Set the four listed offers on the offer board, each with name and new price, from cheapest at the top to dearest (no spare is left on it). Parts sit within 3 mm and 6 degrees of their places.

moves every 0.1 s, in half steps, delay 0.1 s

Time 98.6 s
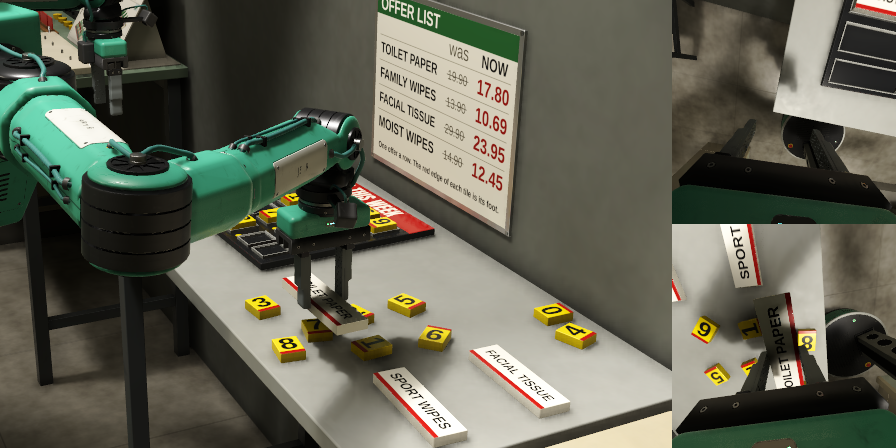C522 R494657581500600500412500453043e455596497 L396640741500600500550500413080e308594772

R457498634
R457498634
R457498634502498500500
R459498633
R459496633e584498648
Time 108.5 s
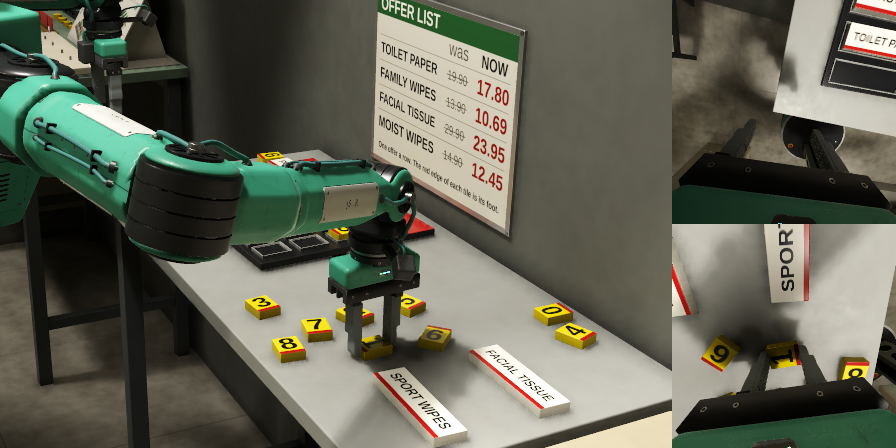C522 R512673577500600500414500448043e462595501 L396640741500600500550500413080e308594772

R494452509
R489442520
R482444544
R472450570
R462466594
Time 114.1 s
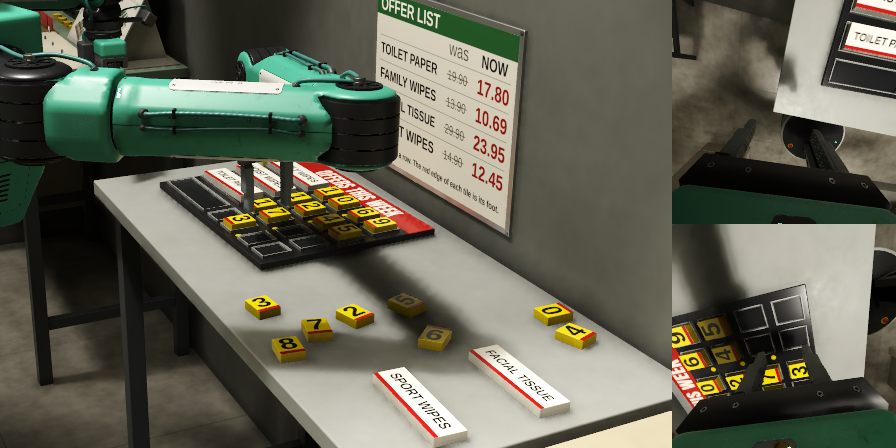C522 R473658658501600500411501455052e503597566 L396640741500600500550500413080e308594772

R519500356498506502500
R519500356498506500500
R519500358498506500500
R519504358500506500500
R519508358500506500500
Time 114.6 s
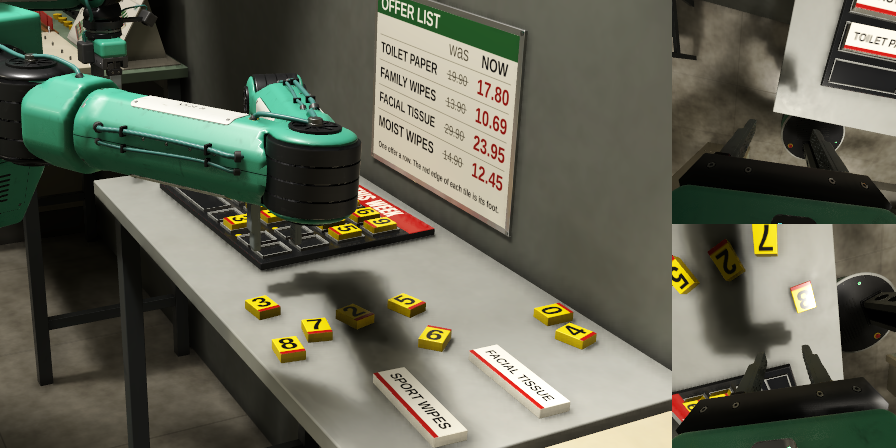C522 R479658619500600500408500460052e483597521 L396640741500600500550500413080e308594772

R519516358498506500500
R518522365498506500500e375492394 Le502500502
R515526381e388496419
R513526404500504498500
R508520431498504498500
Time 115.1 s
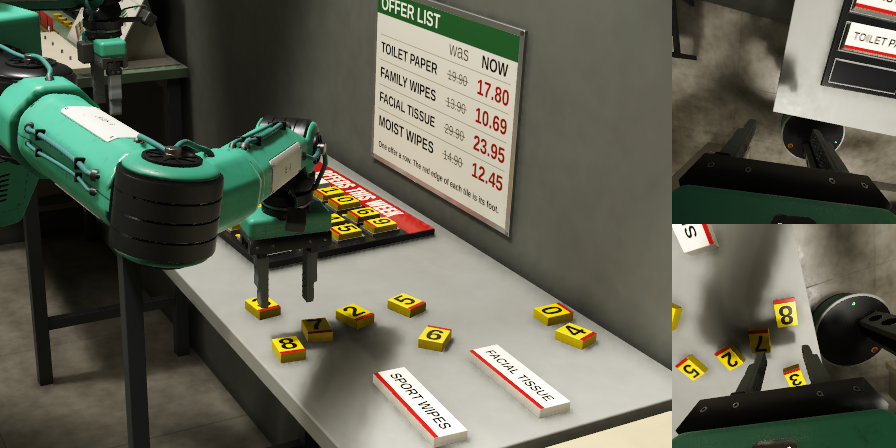C522 R483663585499600501407500464052e455595497 L396640741500600500550500413080e308594772

R503510459
R503504481
hold
R498498500
hold
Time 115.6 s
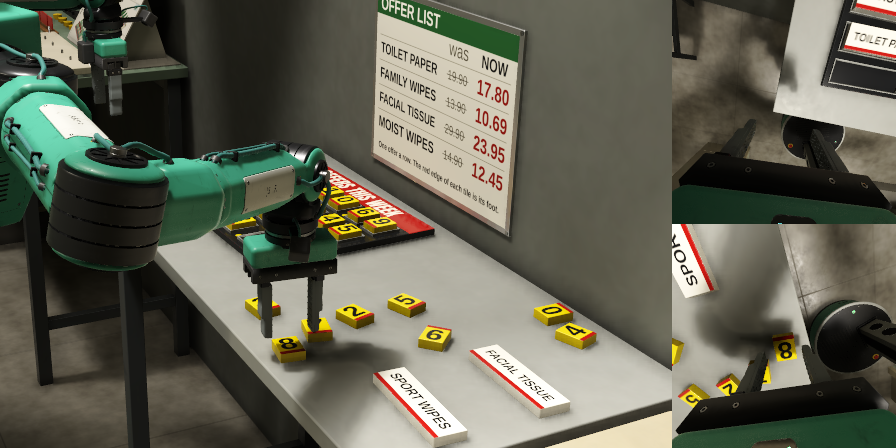C522 R485667575500600500406500466052e446593492 L396640741500600500550500413080e308594772

hold
hold
R496498501
R496498503
hold
hold
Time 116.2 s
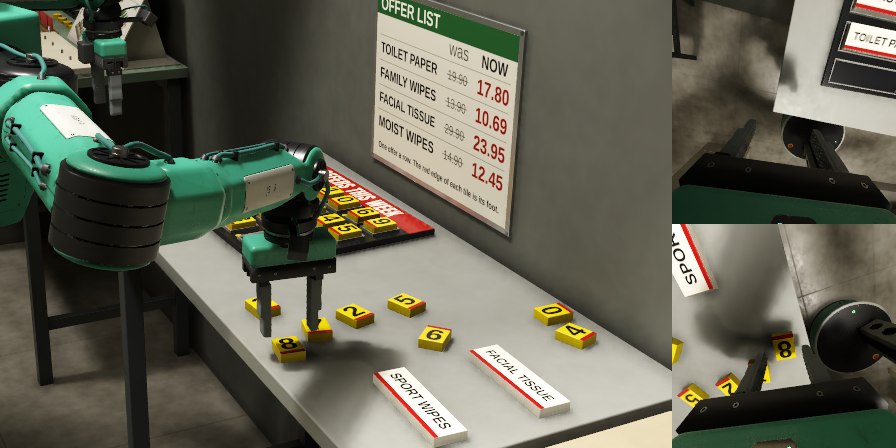C522 R485666575500600500406500466052e446593492 L396640741500600500550500413080e308594772

hold
R498512498
R498526498502502500500
R498526498
R498522498
R498512500
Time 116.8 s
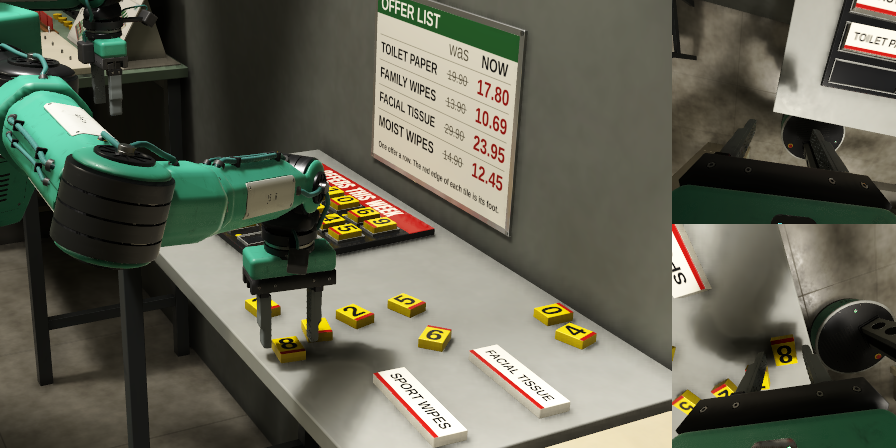C522 R485671575500600500406500466052e447593493 L396640741500600500550500413080e308594772

R496504501500500500472
hold
hold
hold
hold
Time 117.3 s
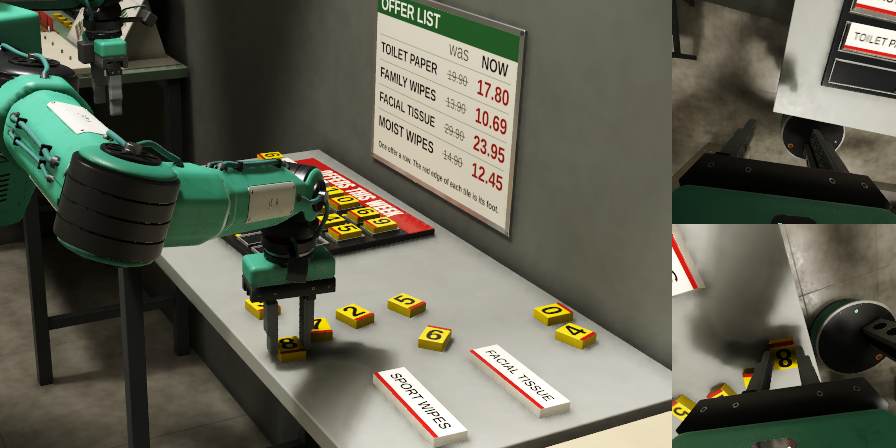C522 R485673575500600500406500466033e447592493 L396640741500600500550500413080e308594772

R498484498e496510499
R498466500500502500500
R498450511500506500500
R497444527498510500500
R497446553498520500500
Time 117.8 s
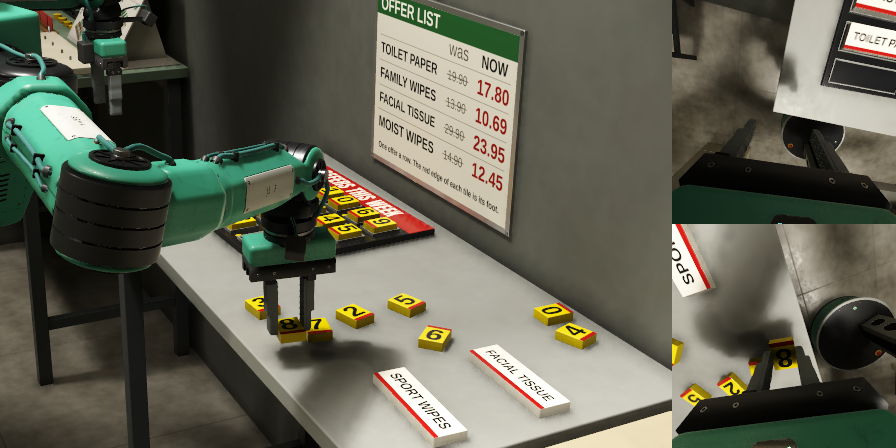C522 R485665577500600500405500470033e446594492 L396640741500600500550500413080e308594772

R496454578500532500500
R496472602500542502500
R495488619500550502500
R494496625500552500500
R494498627502552500500
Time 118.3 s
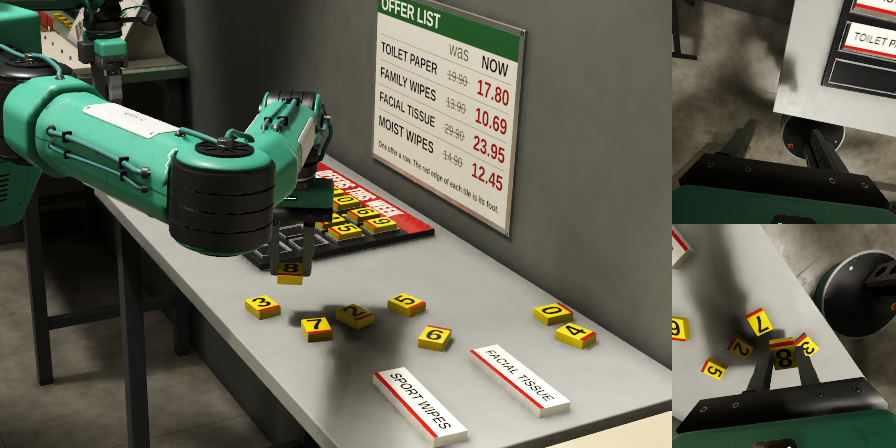C522 R484657607500600499401500511033e477596514 L396640741500600500550500413080e308594772

R494498627502554500500
R494498625502554500500e585502633
R494500625502554500500e570496632
R494502627502554500500
R494510627500552502500
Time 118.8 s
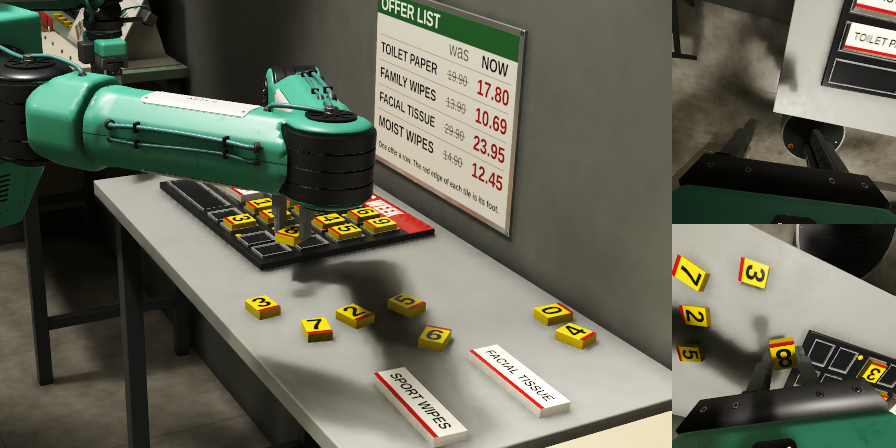C522 R483657643500600500419500559033e499597551 L396640741500600500550500413080e308594772

R496516623500550502500
R495520607502546500500
R495518586502538498500
R498512557502526500500
R500508533502516500500
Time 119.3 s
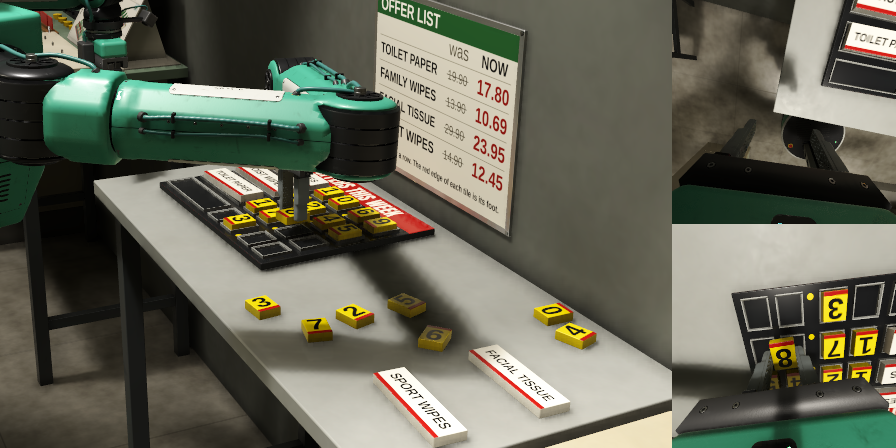C522 R482662669500600499446501584033e504600576 L396640741500600500550500413080e308594772

R500504512
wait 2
R500498498
hold
R500498498
R502498498
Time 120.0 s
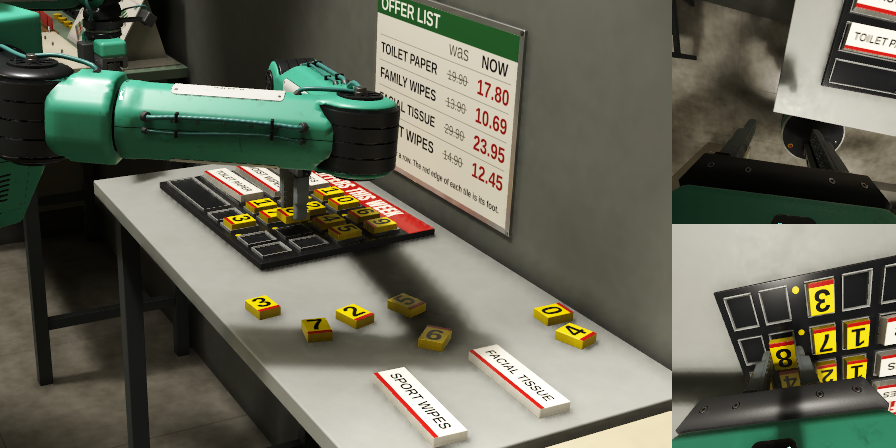C522 R482663672500600500450500586033e504601581 L396640741500600500550500413080e308594772

hold
hold
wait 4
R498510498
R498522498498500498500
R500524500e500502512
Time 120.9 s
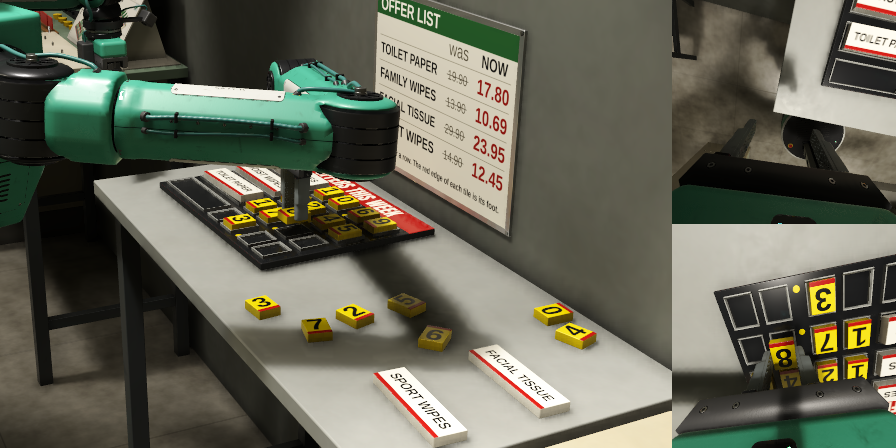C522 R483664671500600500450500587033e504601581 L396640741500600500550500413080e308594772

R498520500e500500510
R498514500e499508506
R498508498
R498504498
R498502498500500500510
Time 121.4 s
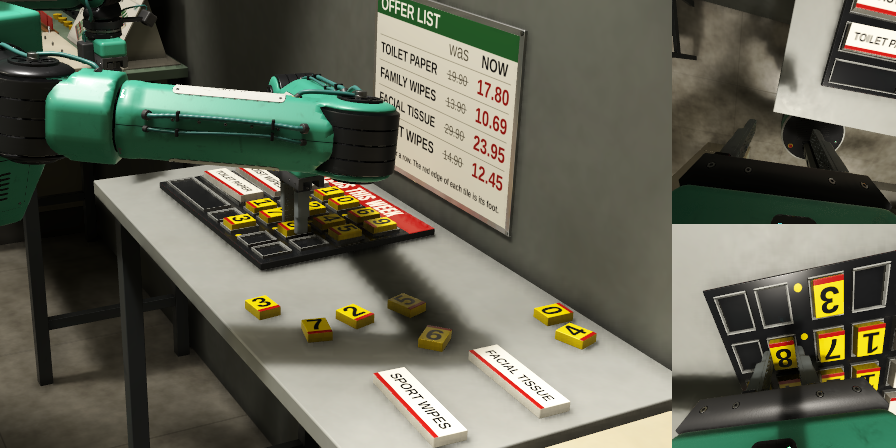C522 R483669672501600499450501587033e504603582 L396640741500600500550500413080e308593772

R500500498500500500509
hold
R498498498
R498496498
R498482498
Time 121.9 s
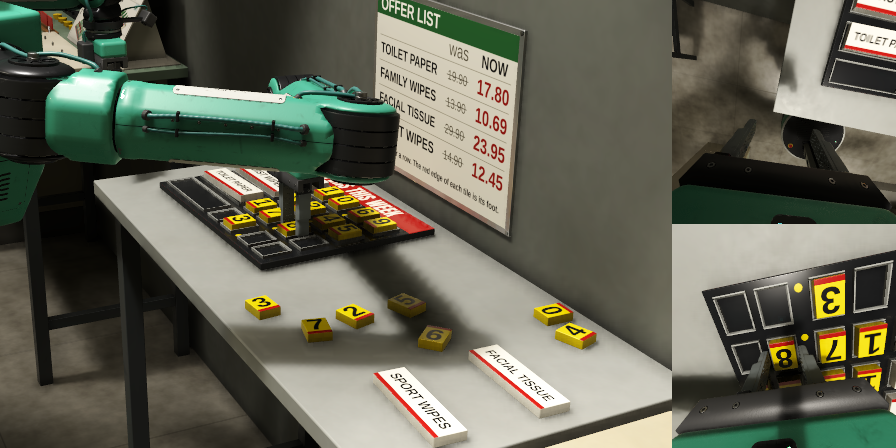C522 R483669672501600499450501587042e504603582 L396640741500600500550500413080e308593772

R500468498
R509460492
R523456482500500500508
R545462466502502498500
R564474452503502495500
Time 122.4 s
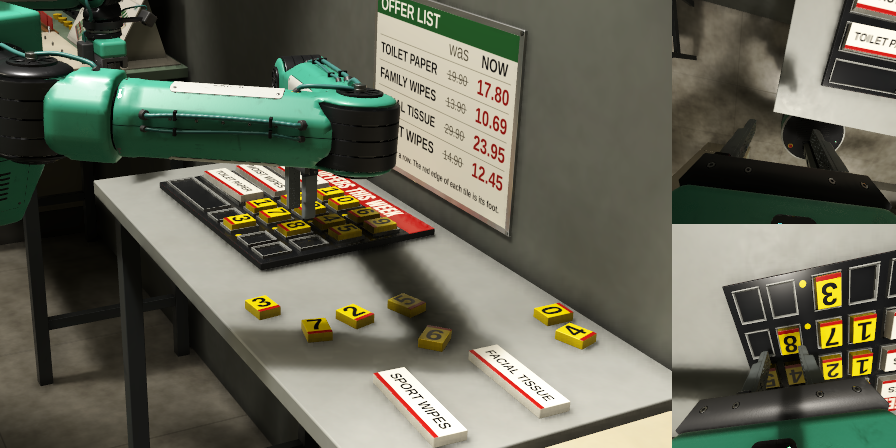C522 R488660668501600499450501587050e504599576 L396640741500600500550500413080e308593772

R586484436503502495500e491490428
R601494427503502493500e487490419
R606498422505502493500e483494418
R606498422503502493500e481500426
R606498422503502493500e480500436
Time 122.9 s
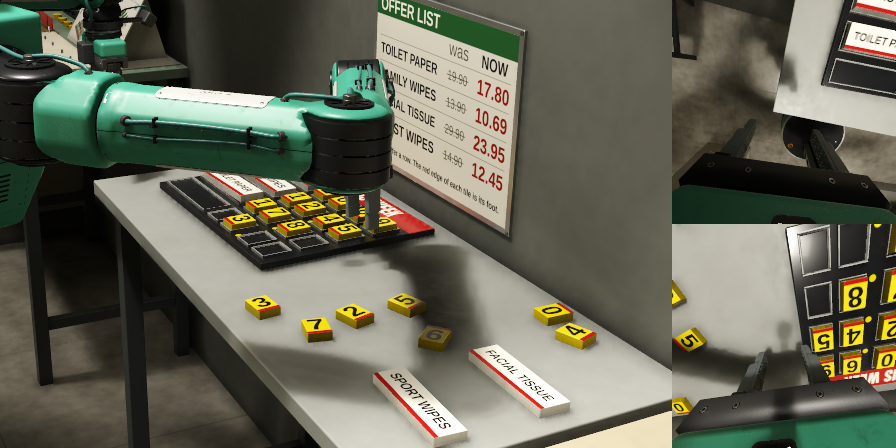C522 R513658650506600503452500588050e501597558 L396640741500600500550500413080e308594772

R606498422503504493500e480502443
R606500422503504493500e481502451
R606500422505502493500e485498462
R606502422504502491500
R606504424503504491500
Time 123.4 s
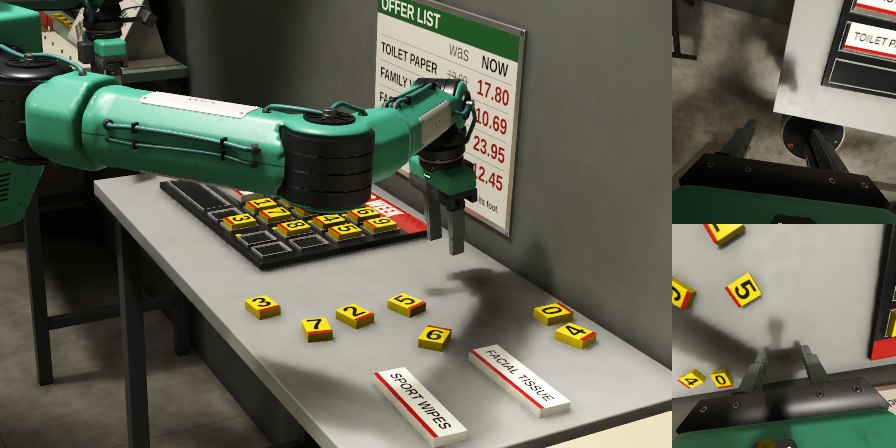C522 R546658626512599507454500589050e494597540 L396640741500600500550500413080e308594772

R604514424503504493500
R601522427503502493500
R590524435503502493500
R574522446503502493500
R549518465501502494500e506498511
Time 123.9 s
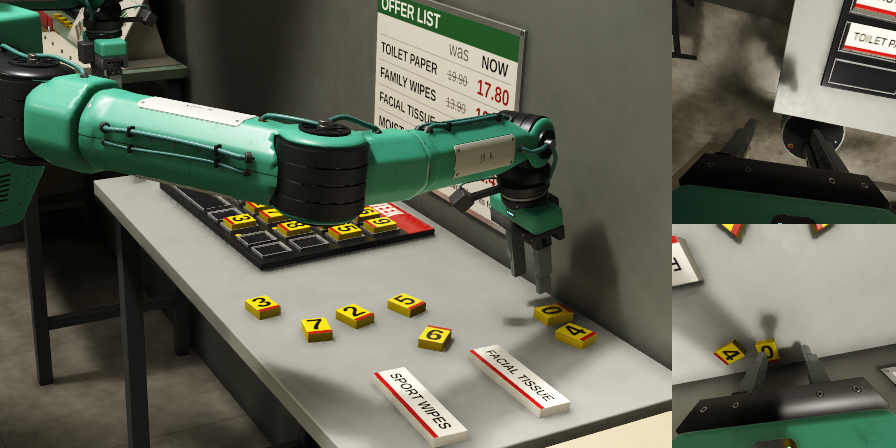C522 R570664608516598509456499590050e494599538 L396640741500600500550500413080e308594772

R527510481e506496513
R511500494e504502509
R500498500
hold
hold
hold
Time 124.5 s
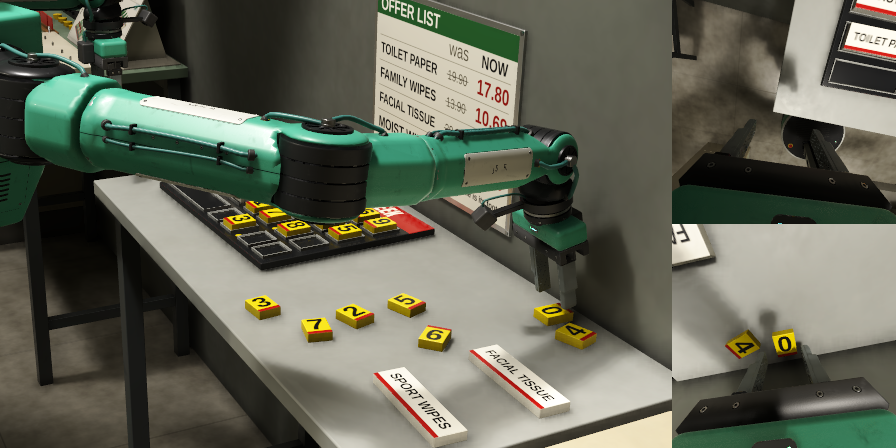C522 R576666604519598509457500590050e494599540 L396640741500600500550500413080e308594772

hold
R496496501
R494496503
hold
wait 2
R498512500
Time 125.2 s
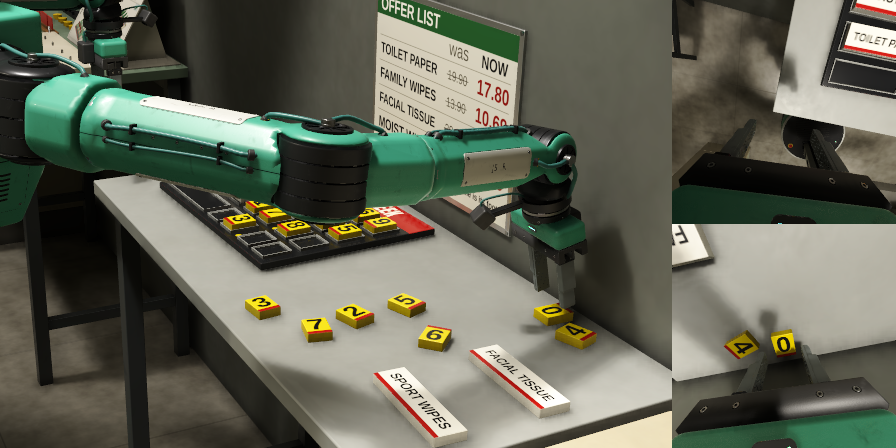C522 R576666604519598509457500590050e494599540 L396640741500600500550500413080e308594772

R498524502500498500500
R498526502
R496520501
R496512501
R498502500502498500474
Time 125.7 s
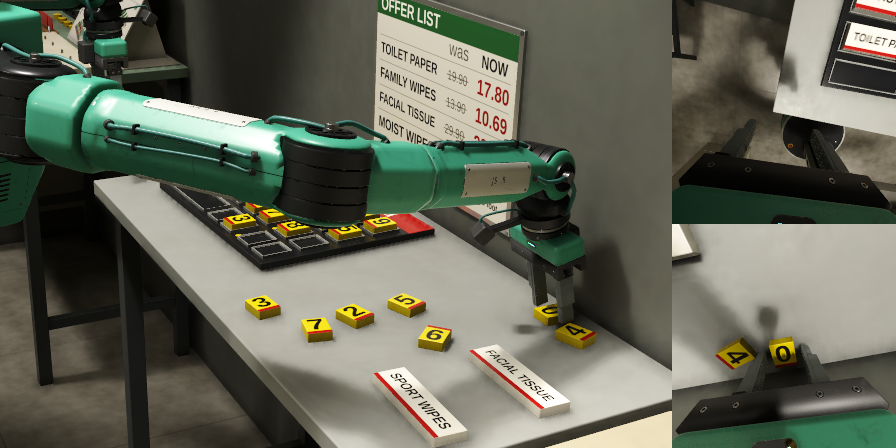C522 R576673605518598509456500590050e495601541 L396640741500600500550500413080e308594772

hold
hold
R496498501
R496496501
R496482499
R496464499
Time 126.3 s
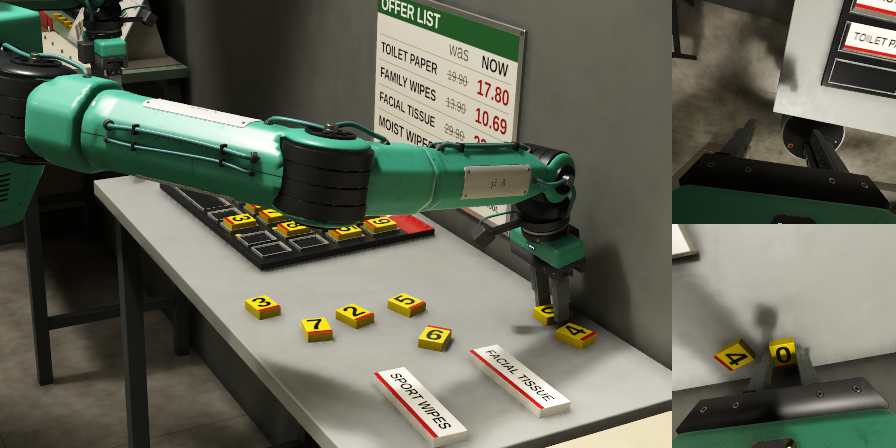C522 R576672605518598510455499589033e495601540 L396640741500600500550500413080e308594772

R489450504500492498500
R478440514500480498500
R460444524498462500500
R443454535498442500500
R427472546500424500500
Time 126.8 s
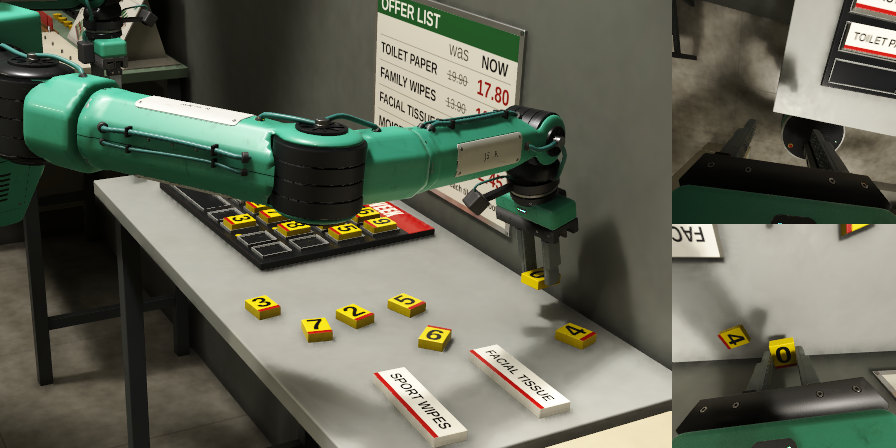C522 R569659609516598513436500577033e493598537 L396640741500600500550500413080e308594772

R416488552500414500500e497494492
R410496555500408500500e500494498
R407496557500406500500
R407498557500406500500
R409498557500406500500
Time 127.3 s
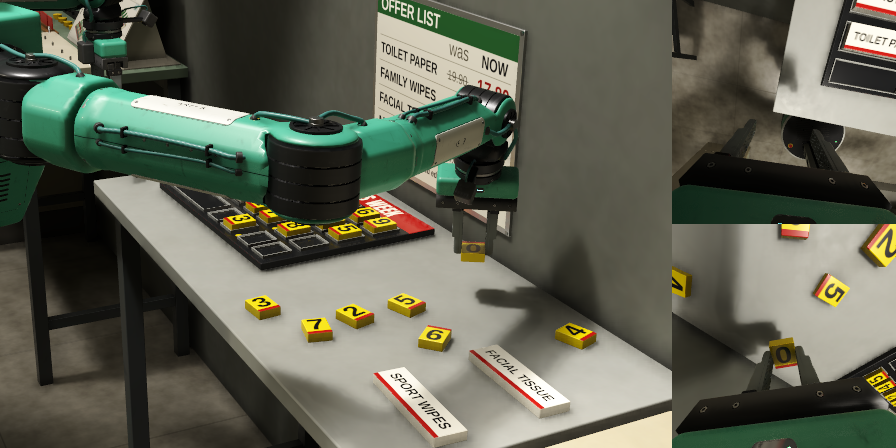C522 R544657625499598521400501493033e492598536 L396640741500600500550500413080e308594772

R409498557500406500500
R409498557500404500500e519502539
R406498555500404500500e520500545
R408498555500406500500e524500557
R408500555500408500500e523502561
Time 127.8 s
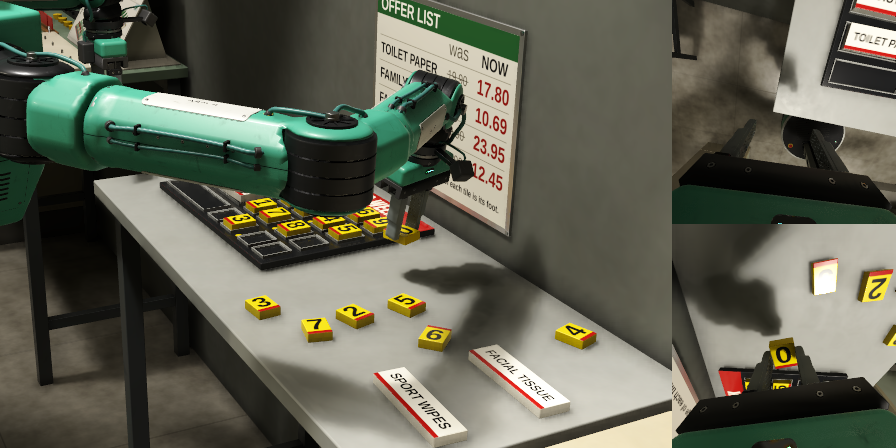C522 R519657641483598511445500417033e497598546 L396640741500600500550500413080e308594772

R409504557500406500500e525504569
R408510555500406500500
R412514552500410500500
R423516546500422500500
R436518538502436500500
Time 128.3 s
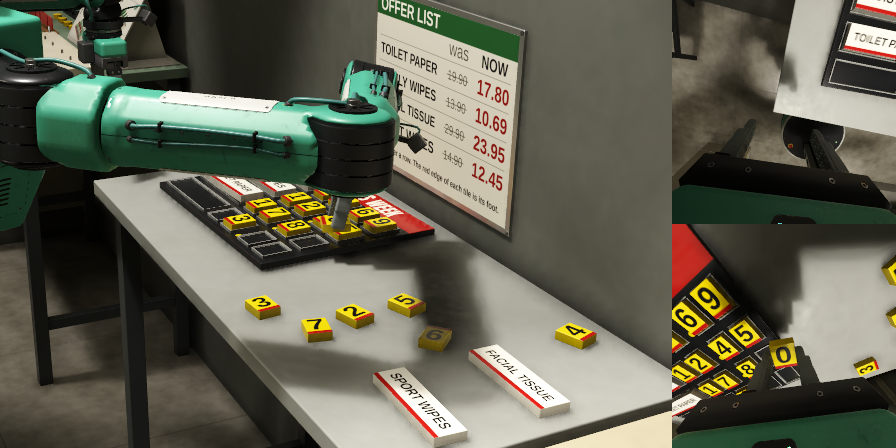C522 R495660656480598494527500404033e503600566 L396640741500600500550500413080e308594772

R456512526502454500500
R474506515500472500500
R487502506
R496500501500498500500
hold
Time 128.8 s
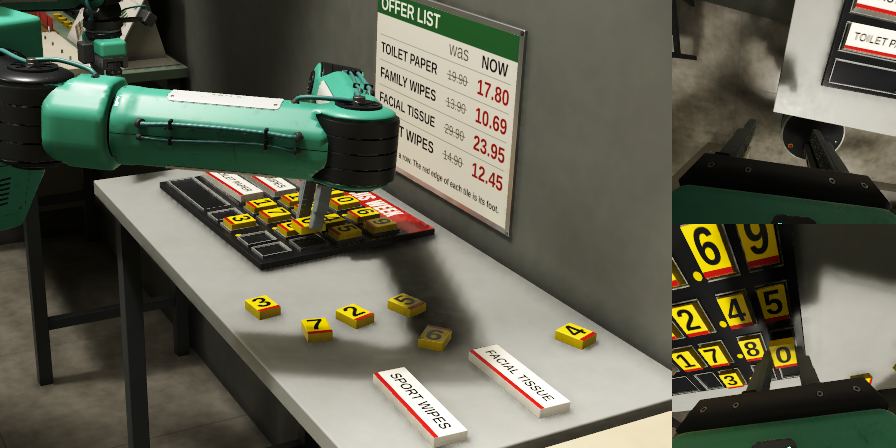C522 R489663660482598489550500413033e504602573 L396640741500600500550500413080e308594772

hold
hold
hold
R500498498
hold
R500498498
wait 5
R498510498
R498522498500498500500
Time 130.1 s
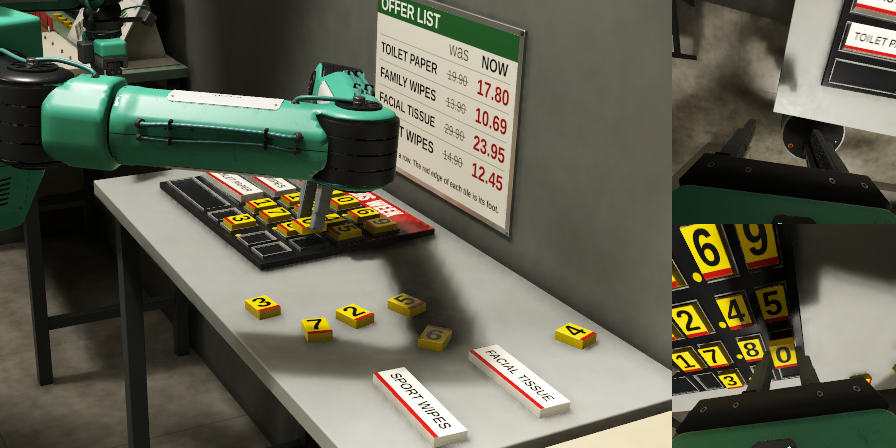C522 R489663660482598490550500413033e504602573 L396640741500600500550500413080e308594772

R498524498
R498520498
R498514498
R498508498
hold
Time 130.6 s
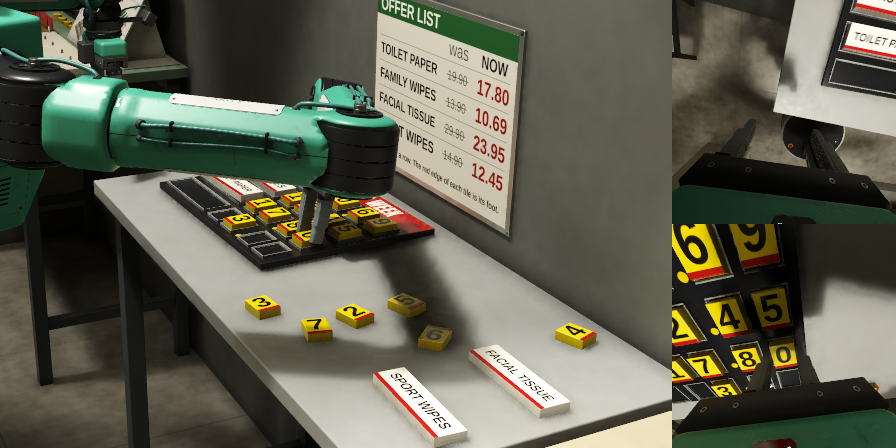C522 R489669660482598489551500414033e504604573 L396640741500600500550500413080e308594772

R498502500500500500510
R498502500500500500509
hold
R500498498
R500494498
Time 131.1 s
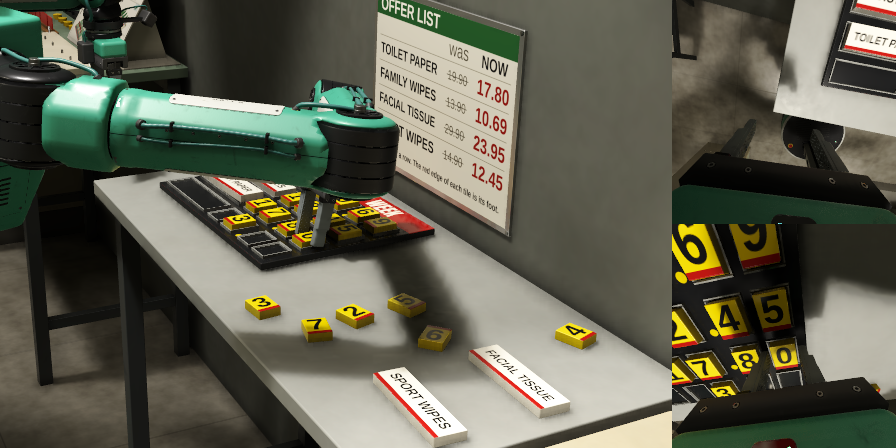C522 R489669660482598489551500414042e504605573 L396640741500600500550500413080e308594772

R498482498
R499468496
R506460487500506498500
R516458475500512498518
R532466450502522498500
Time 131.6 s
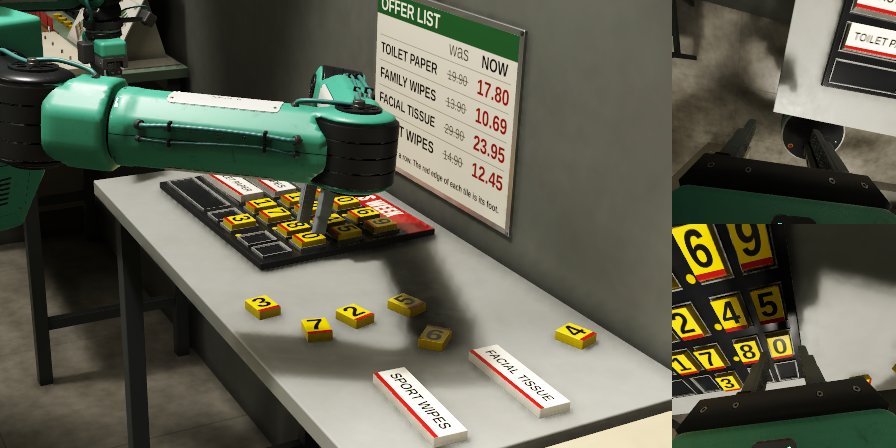C522 R490662658482598490548499412042e504603571 L396640741500600500550500413080e308594772

R546474427501534496500e485486417
R560484404503544495500e475484397
R572494390503550493500e463490387
R576498383501554494500e456496392
R576498383499554494500
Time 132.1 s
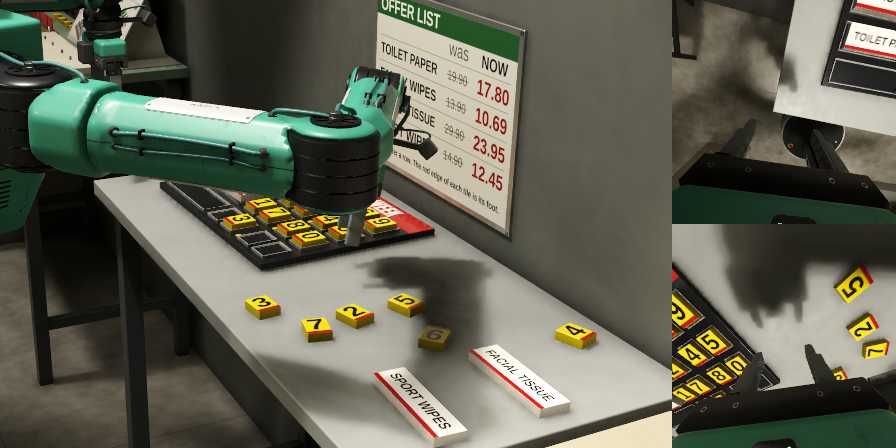C522 R506658634485599499511500401060e497599546 L396640741500600500550500413080e308595772

R576500383499554492500
R576500383499554492500
R576498383499554492500
R576498383497554492500
R576502383495554495500
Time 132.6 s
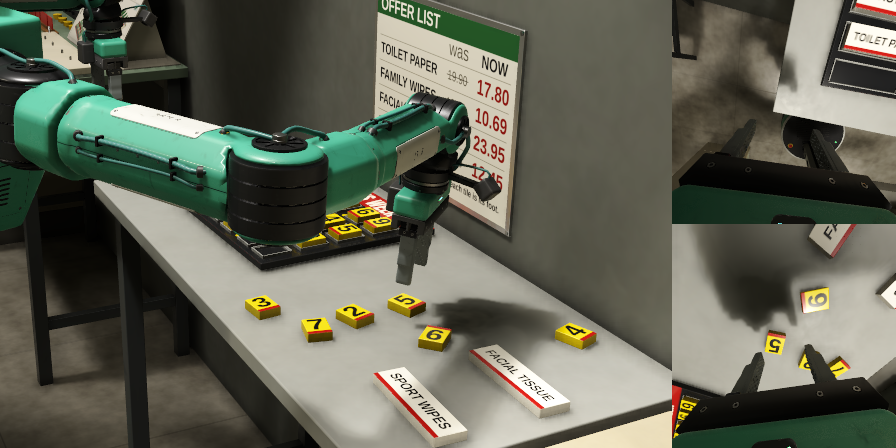C522 R528658601492600504459500409060e483598521 L396640741500600500550500413080e308594772

R577508385495554495500
R575516385495554493500
R573522387495554495500
R563526401495546495500
R553524419495538495500
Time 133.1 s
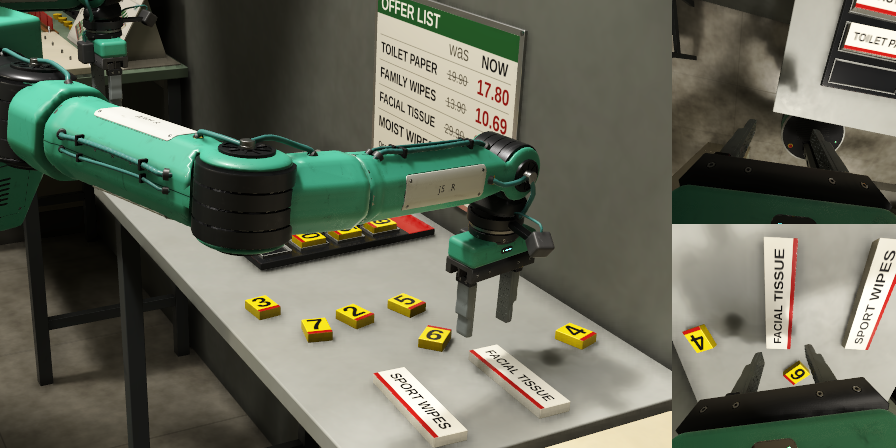C522 R549663569498600503419500441060e475597513 L396640741500600500550500413080e308594772

R535518445495526497500
R519510468498514498500
R508504488500506498500
R502498498
hold
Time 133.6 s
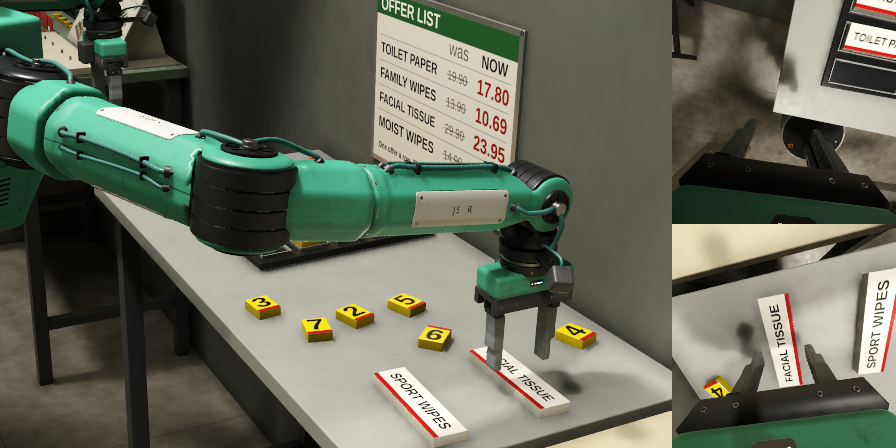C522 R556667558500600501410500456060e475597512 L396640741500600500550500413080e308594772

hold
hold
hold
R496496503
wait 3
R498512500
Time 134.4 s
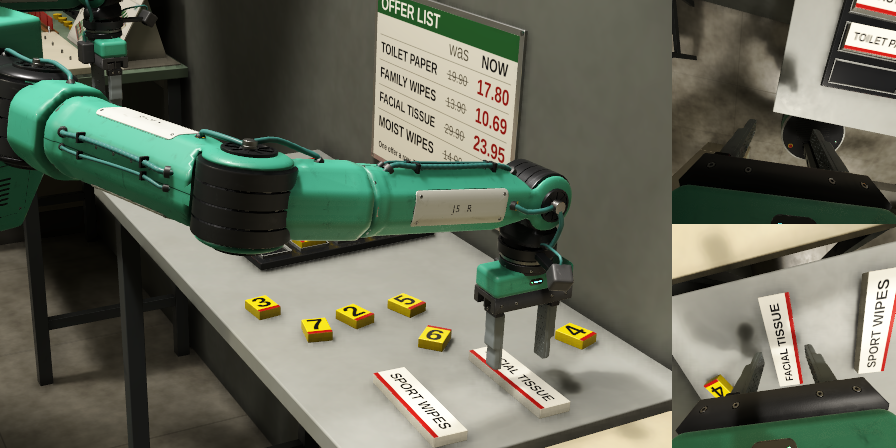C522 R556667558500600501410500456060e475597513 L396640741500600500550500413080e308594772

R498524498498500500500
R500526498
R500520500
R496512501
R496504501500500500474
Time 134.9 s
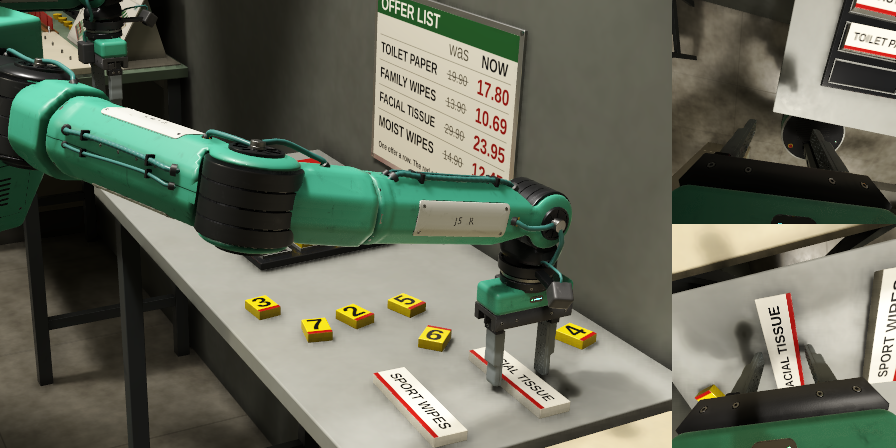C522 R556673558500600500410500456060e476598514 L396640741500600500550500413080e308594772

hold
hold
hold
R498494500
R498482500
R496466501
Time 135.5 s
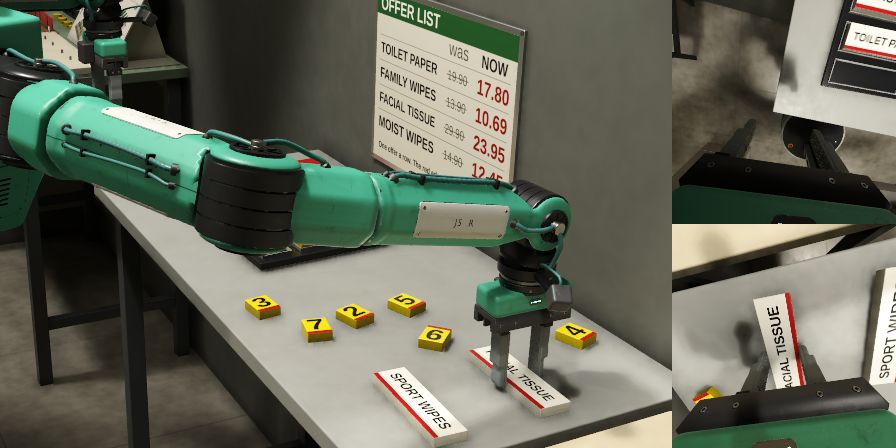C522 R556673558499600500410499456043e476598514 L396640741500600500550500413080e308594772

R490450510
R480440524
R461442544
R445450567
R430470588
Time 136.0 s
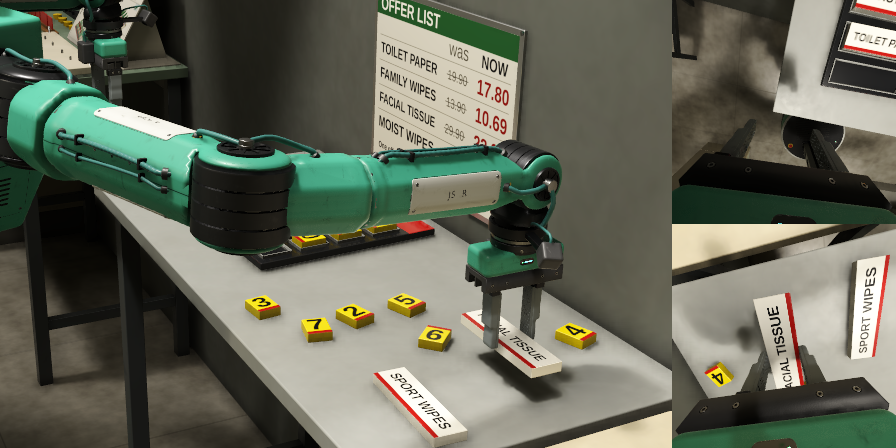C522 R552661564500600500410500456043e474597512 L396640741500600500550500413080e308594772

R421488604500498500500
R416496611
R412498611502498502500
R412498611
R412500611500498502500e541506547 Le502500498
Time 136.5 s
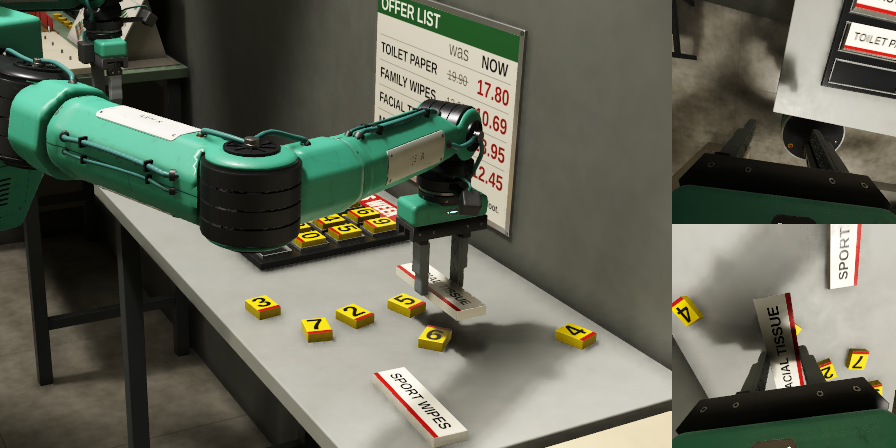C522 R531657592501600500411501455043e477597515 L396640741500600500550500413080e308594772

R414500611
R414498611500498502500
R412498611
R414498609
R414498609500498502500
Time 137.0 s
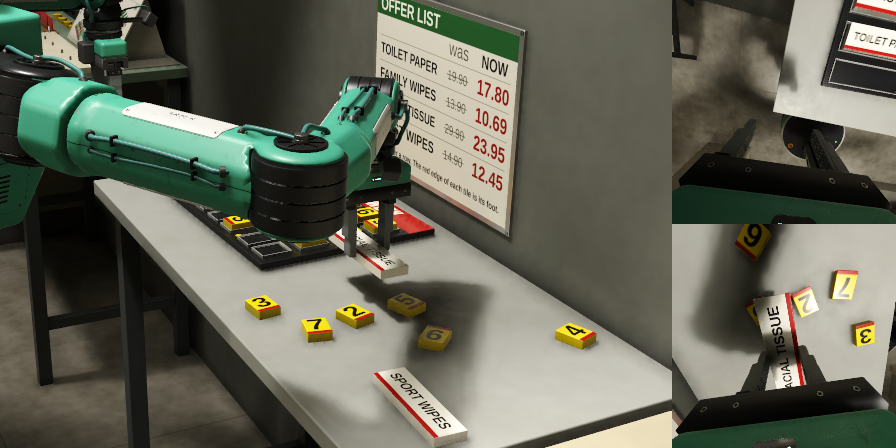C522 R508657623500600500411500454043e490601531 L396640741500600500550500413080e308594772

R414498609e550478609
R414498609502498500500e544468618
R413494613502498500500e538484629
R412498611
R416498609
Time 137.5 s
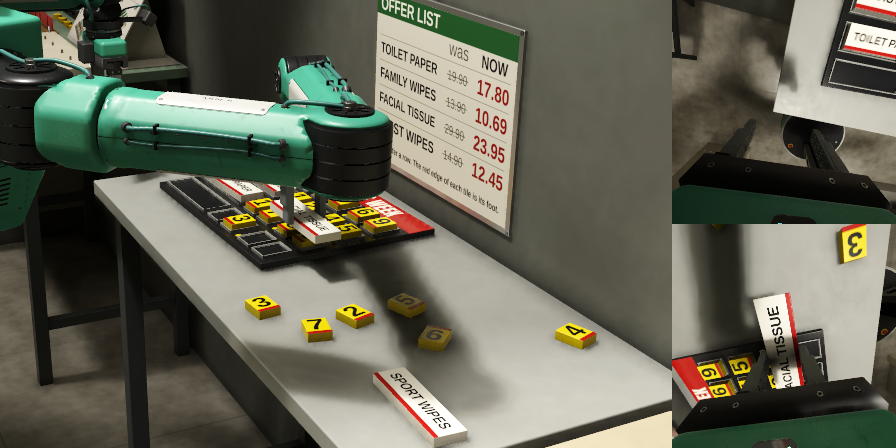C522 R485657654500600500412500453043e502599562 L396640741500600500550500413080e308595772

R416498607500498500500
R416498607e495500643
R416500609502498500500
R416504609
R416512607502498502500
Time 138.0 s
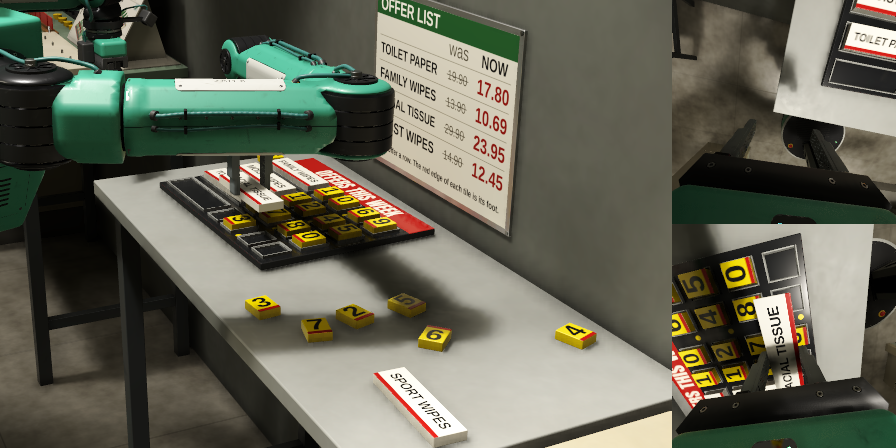C522 R460657687500600499413500451043e501601609 L396640741500600500550500413080e308595772

R419516604e455512624
R431518590e452510608
R444518573502498500500e456510585
R462514549
R479506528
